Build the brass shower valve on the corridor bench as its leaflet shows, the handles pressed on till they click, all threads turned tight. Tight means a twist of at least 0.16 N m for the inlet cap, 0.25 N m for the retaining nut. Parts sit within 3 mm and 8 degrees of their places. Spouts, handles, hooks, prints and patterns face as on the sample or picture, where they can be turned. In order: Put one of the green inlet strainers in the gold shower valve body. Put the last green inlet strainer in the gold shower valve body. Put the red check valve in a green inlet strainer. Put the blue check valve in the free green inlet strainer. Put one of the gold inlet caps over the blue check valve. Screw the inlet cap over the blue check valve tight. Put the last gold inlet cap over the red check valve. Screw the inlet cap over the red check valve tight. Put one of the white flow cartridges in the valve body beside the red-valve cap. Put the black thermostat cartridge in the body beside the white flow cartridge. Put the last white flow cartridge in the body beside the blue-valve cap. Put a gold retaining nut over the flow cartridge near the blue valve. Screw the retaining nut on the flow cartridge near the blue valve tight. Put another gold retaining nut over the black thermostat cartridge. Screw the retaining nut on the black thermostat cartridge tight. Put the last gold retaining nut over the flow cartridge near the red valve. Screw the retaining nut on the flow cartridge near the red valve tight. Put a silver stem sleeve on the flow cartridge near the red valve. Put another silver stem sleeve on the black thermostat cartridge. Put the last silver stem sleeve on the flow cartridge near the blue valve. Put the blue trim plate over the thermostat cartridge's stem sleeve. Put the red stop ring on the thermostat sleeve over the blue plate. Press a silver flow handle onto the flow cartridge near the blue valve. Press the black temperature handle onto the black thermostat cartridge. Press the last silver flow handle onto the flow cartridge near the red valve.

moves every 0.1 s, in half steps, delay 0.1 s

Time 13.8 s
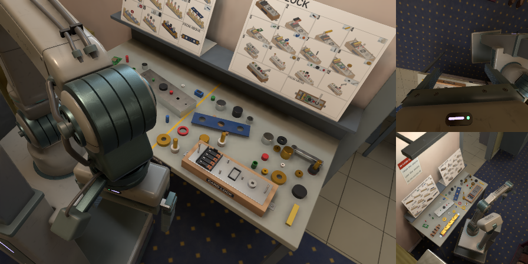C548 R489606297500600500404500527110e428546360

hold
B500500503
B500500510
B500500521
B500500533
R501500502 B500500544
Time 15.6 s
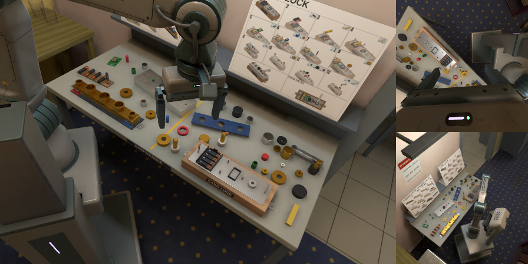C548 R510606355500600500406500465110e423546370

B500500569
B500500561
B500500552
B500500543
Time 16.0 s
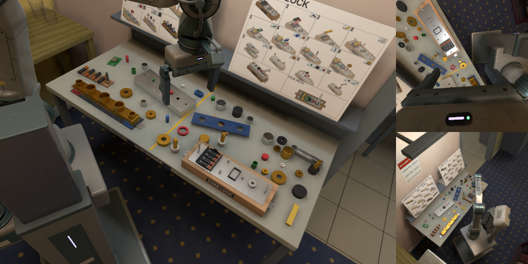C548 R509606374500600500415500447110e421546372

R501500497 B500500533
B500500522
B500500511
B496500503
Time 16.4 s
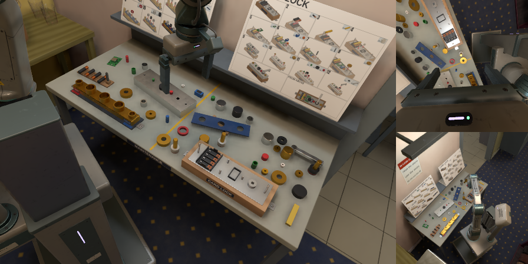C548 R507606384500600500421500438110e419546373

B485500500
B471500499
B456500499
R503500496 B446500500
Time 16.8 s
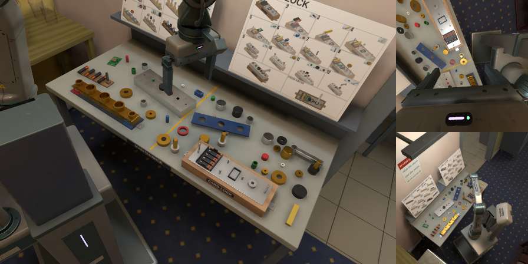C548 R509605381500600500422500438110e423546368

B438500500
B436500500
B437500500
B443500500
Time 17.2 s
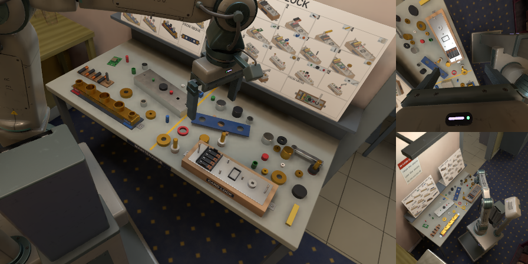C548 R525605361500600500422500438110e438546349

B452500500
B464500500
B479500500
B492500499
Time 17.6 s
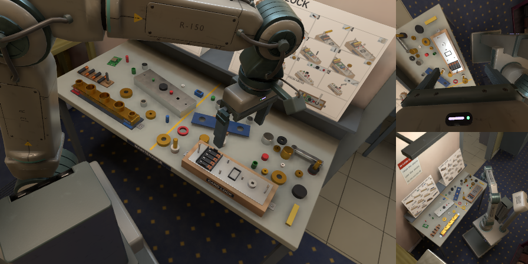C548 R538606345500600500422500438110e450546333

B500500493
B501500483
B501500471
R501500497 B500500461
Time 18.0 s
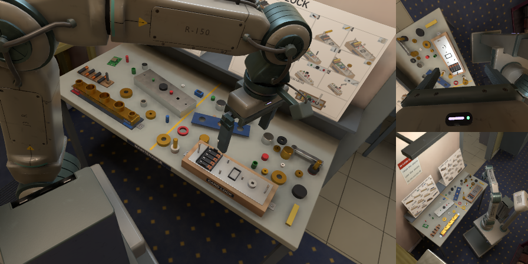C548 R539605342500600500421500439110e452546332

B500500452
R499500498 B499500444
B500500436
B500500430
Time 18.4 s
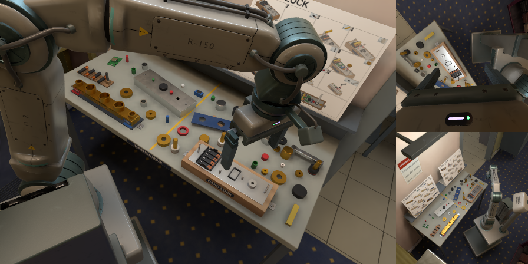C548 R541606329500600500413500450110e453546330

R500500500 B500500424
B500500420
B500500416
B500500414
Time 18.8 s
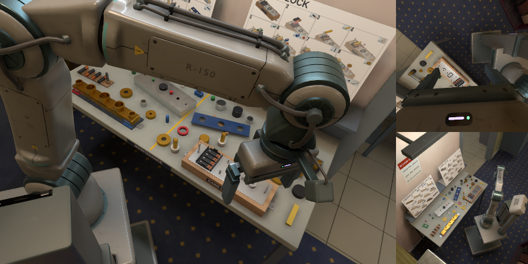C548 R542606308500600500405500469110e456546328

B500500413
B500500413
B500500415
B500500419
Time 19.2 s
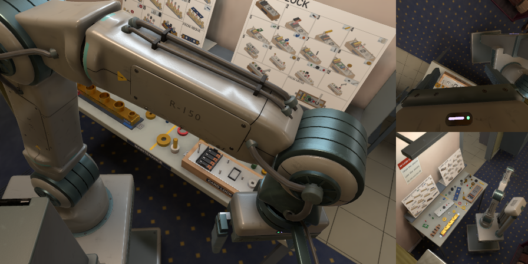C548 R536606285500600500400500493110e458546325

B500500424
B500500429
B500500435
B500500443
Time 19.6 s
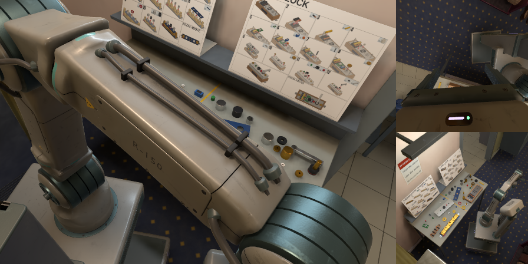C548 R527606265500600500401500515110e459546321

B500500453
B500500462
R501500502 B500500472
B500500482
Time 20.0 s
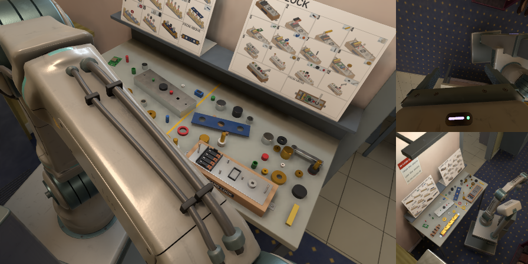C548 R519606254500600500404500529110e460546319

B500500492
R501500502
hold
hold
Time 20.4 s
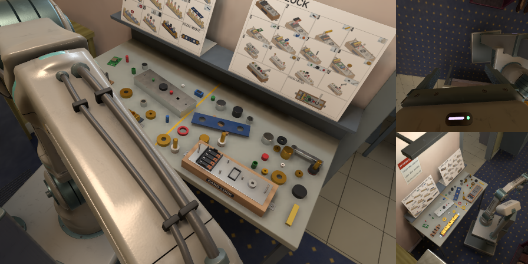C548 R517606252500600500405500533110e460546319

hold
R505504513
R514510529500502500492
R527520558
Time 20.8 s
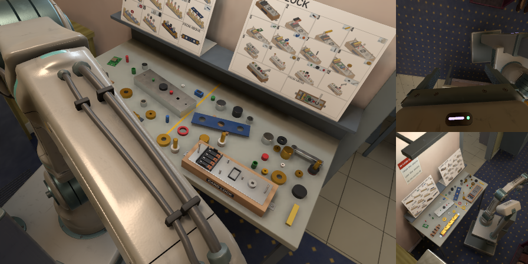C548 R517606253500600500406500533109e460546319

R538530582500504500492
R547536602500506500500
R552540611500506500493
R554540614500506500500
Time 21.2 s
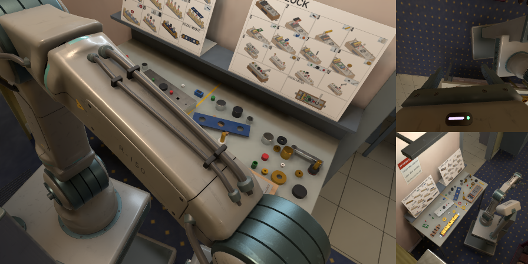C548 R525612271500600500407500536087e457545324

R554542614500508500492
R554540614502508499500
R554542614502506499492
R554542614502506499500
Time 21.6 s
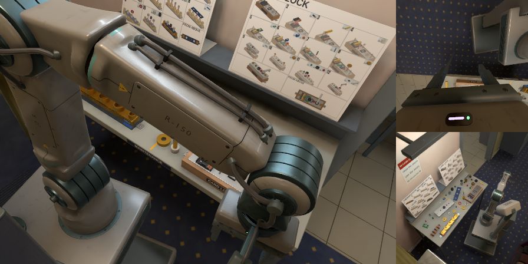C548 R536621294500600500409500540071e457545328

R554540614500506500493
R553540613500506500500
R554542614500506500492
R554542614502508499500
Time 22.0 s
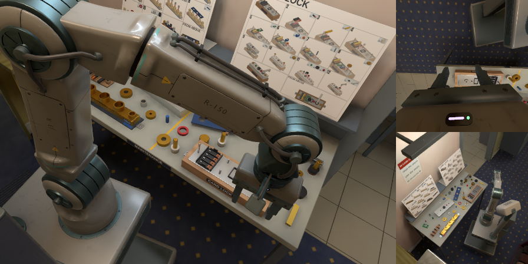C548 R547630318499600499410500544056e463546328

R554542614502508499492e561514494
R554540614502506499500
R554540612502506499493
R552542615500506500500
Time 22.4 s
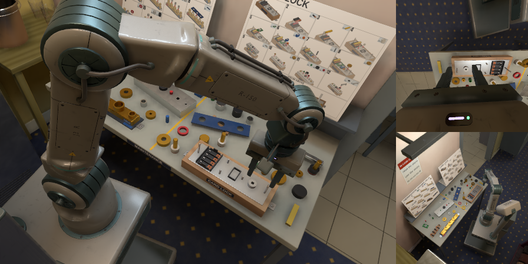C548 R558638341499600500413500549041e475549328

R552542615499506498493
R552540611499506498500
R548538604502506499496
R538530582502506499500
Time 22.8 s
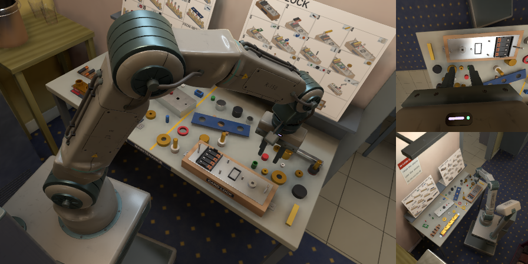C548 R569647365500600499415500553030e491555332

R528520555
R514510529
R506504511
hold
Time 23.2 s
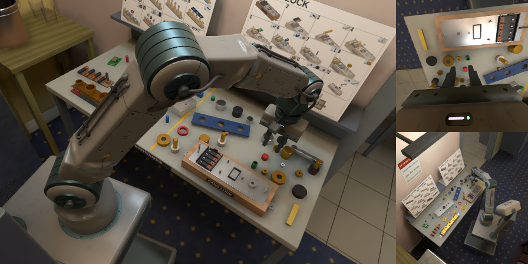C548 R574651375500600500416500554030e500560338

hold
hold
R497510504e506504494
R495522507
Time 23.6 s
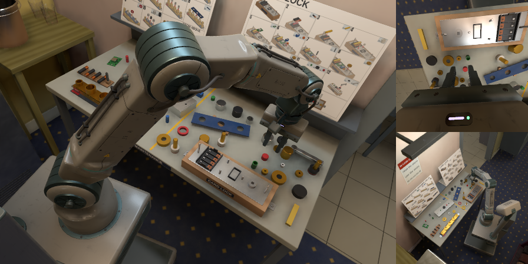C548 R574650375500600500416500554030e500560338

R493546513
R491564521
R490580524
R490584524500498500500
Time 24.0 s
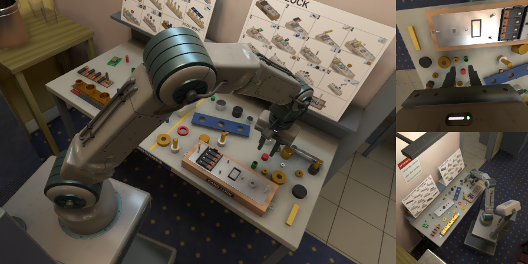C548 R572661378500600500416500554030e503562338

R494570517
R494550510
R497526504
hold
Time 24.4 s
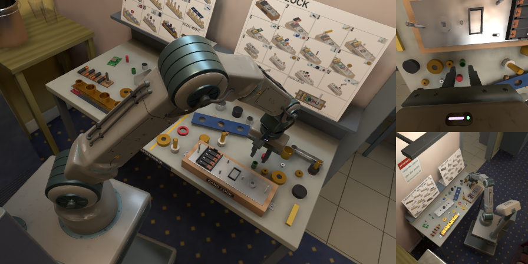C548 R571674381500600500416500554030e509567341

hold
hold
R500500500
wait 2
R500506500
R500516500
R498530501501500502500
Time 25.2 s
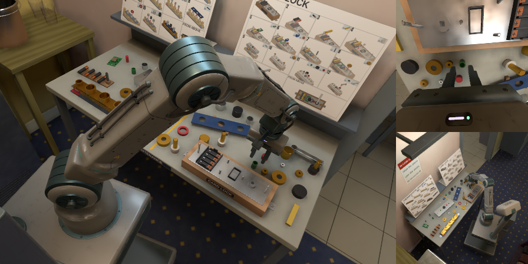C548 R571675381500600500416500554030e509567342

R498538501
R500534500
R500524500
hold
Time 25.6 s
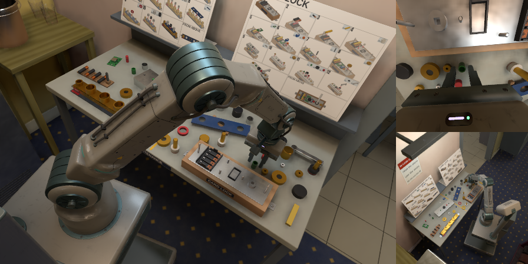C548 R571681381499600501416499554030e512570342

hold
hold
R500500500500500500470
hold
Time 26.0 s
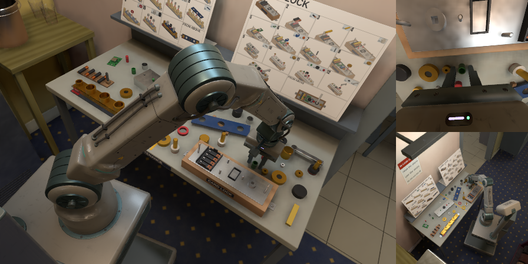C548 R571683382499600501416499554030e513570343

hold
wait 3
R500486500
R500468500
R498438501
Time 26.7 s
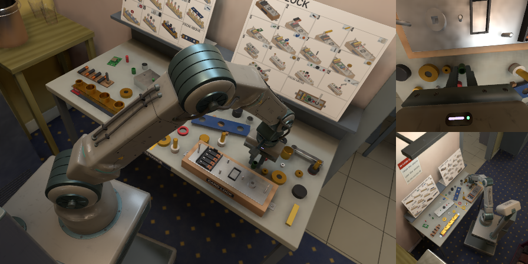C548 R571682381499600501416499554018e512570342

R492414502
R475394509
R452394517e435452490
R422420529e428452494
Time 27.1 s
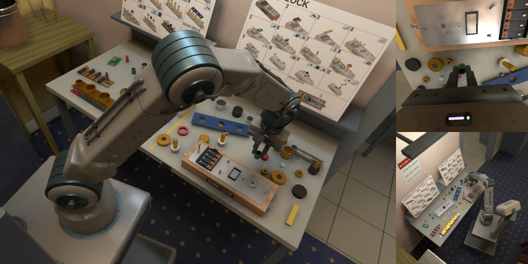C548 R569666382500600501416499554018e504563341

R399452537
R384478543
R379492546
R380500543
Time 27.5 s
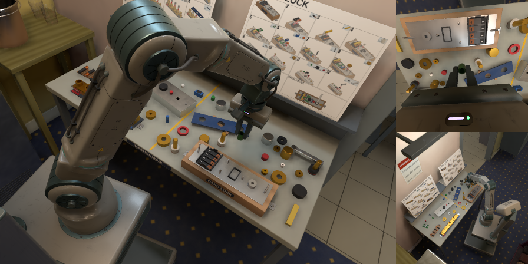C548 R550654389500600500416500554018e488554341

R382500542
R381498545
R381498545
R381500545
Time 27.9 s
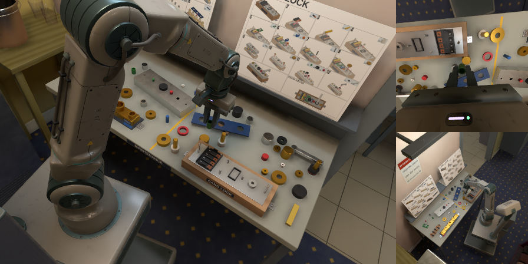C548 R525654398500600500416500554018e474549343

R380500543
R380500543
R380498543
R380498543
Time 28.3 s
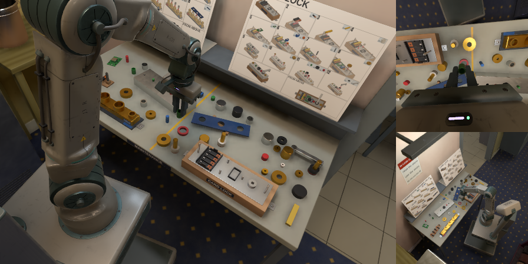C548 R500654407500600500416500554018e463547344

R380500543
R381508545
R386518542
R403544535e531510540
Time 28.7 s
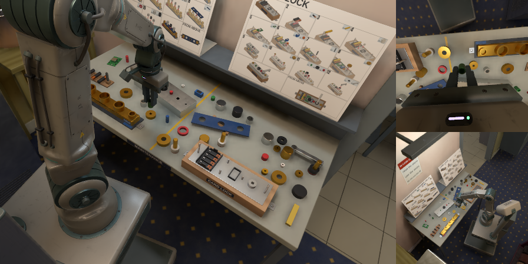C548 R476654416500600500416500554018e458546345

R428568526
R460572515
R483558507
R496532500
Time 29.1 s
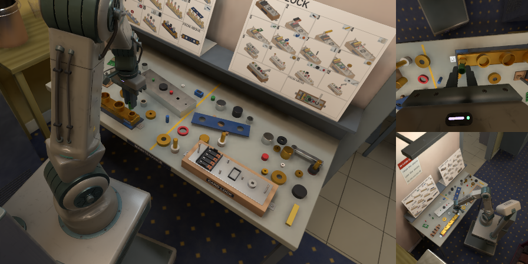C548 R460666421500600500415500553018e465549355

hold
R501502502
hold
hold
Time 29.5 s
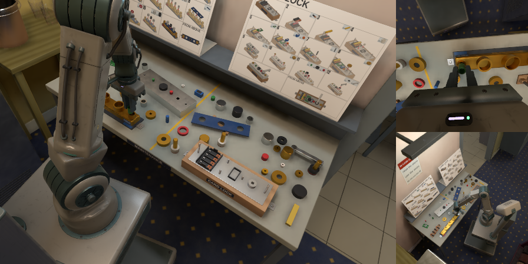C548 R459670421499600500416499554018e467550358

hold
hold
R503500501
R505504502
R505508502
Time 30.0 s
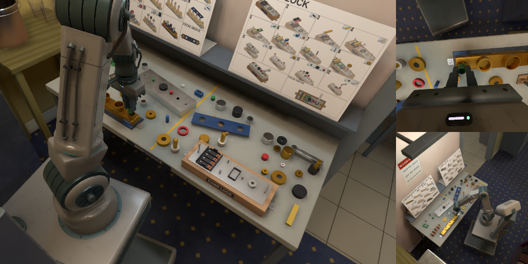C548 R460670422499600500416499554018e467550358

R504510503
R503512501
R502512499
R500512500
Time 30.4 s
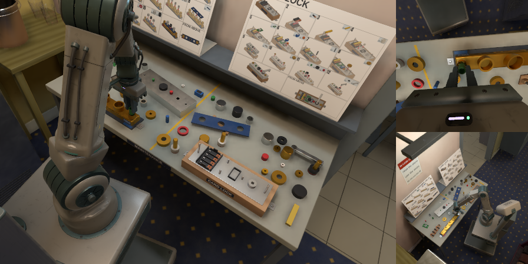C548 R460672422499600500416499554018e469551360

R500512500
R500512500
R500510500
hold
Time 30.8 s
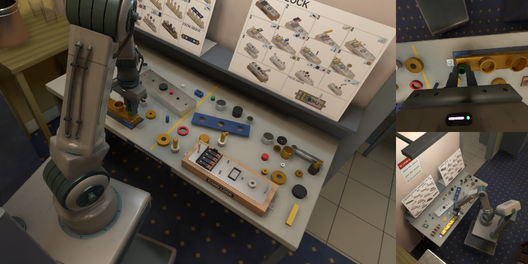C548 R460674422499600500416499554018e470552362

hold
hold
R500500500500500500519
hold
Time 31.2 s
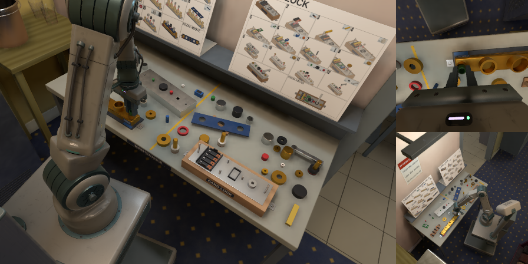C548 R460675422499600500416499554018e470552362

hold
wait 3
R500486500
R499470503
R498442513
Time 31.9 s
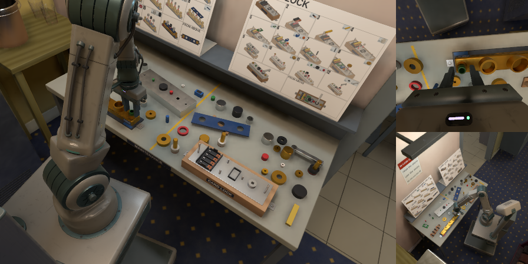C548 R460674422499600500416499554037e469552362

R494426531
R491430567
R485450597
R483476619e539540584
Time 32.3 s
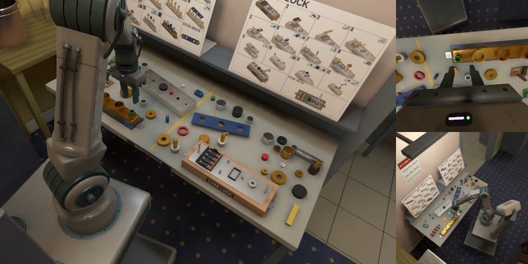C548 R459661428500600501416499554037e466550358

R480492625
R480502625
R480502625
R480502625
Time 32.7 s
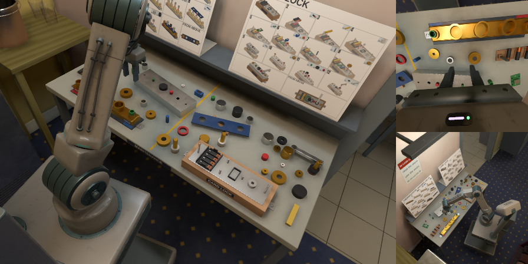C548 R455658454499600500416500554037e473560377

R480502625
R479508623
R481518620e480594596
R484546600e481594586
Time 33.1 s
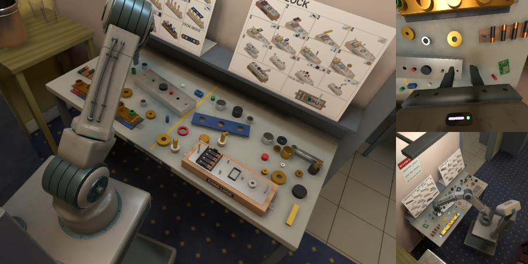C548 R451659479499600500416500554037e471575397

R490570576
R494570542
R498556517
R501532502
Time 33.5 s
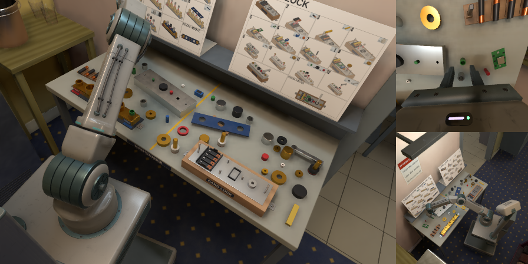C548 R448670495499600499416500554037e468592412

hold
R500502500
hold
hold
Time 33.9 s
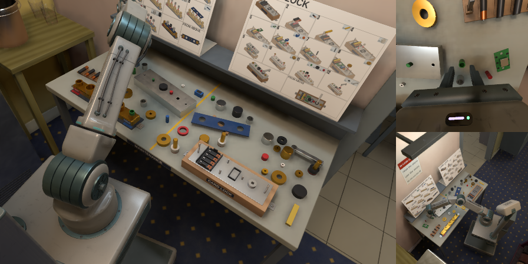C548 R448675496499600500416499554037e468593413

R500506500
R500514500
R500530500
R500538500
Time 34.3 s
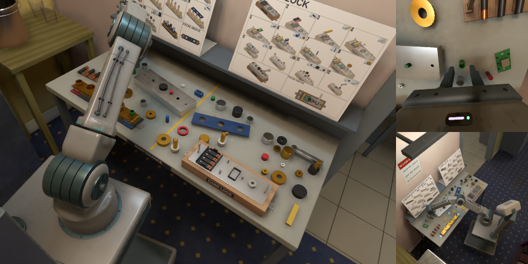C548 R448676496499600500416499554037e468594413

R500534500
R500522500
R500510500
hold
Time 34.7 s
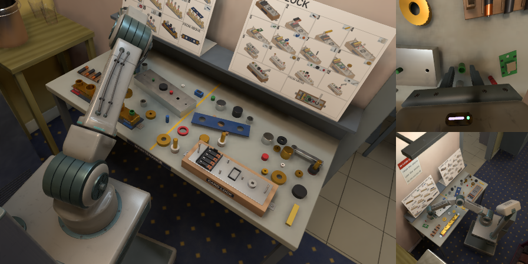C548 R448683496499600500416499554037e468596414

hold
R502500499500500500463
hold
hold
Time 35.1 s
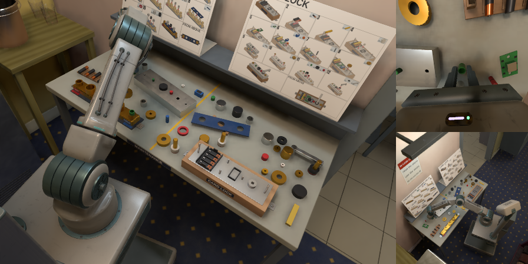C548 R448683496499600500416499554018e468596414

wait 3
R500484500
R499464498
R496430497
R492406493
